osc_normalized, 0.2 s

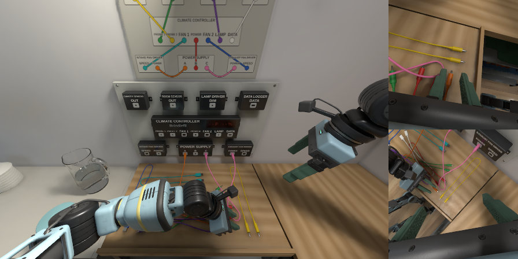R 428 -270 306, 22 29 -93, 81 -59 1, 110. L 380 -139 60, 1 -66 -75, -100 -1 -1, 27. Base. Head 0 34. Camera 179 0 580, 83 0 -55, 0 -100 0

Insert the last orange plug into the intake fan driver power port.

[0.000, 0.000, 0.000, 0.000, 0.000, 0.000, -1.00, 0.008, -0.001, -0.121, -0.021, 0.000, 0.000, 0.59, 0.000, 0.000, 0.000, 0.000, 0.000]
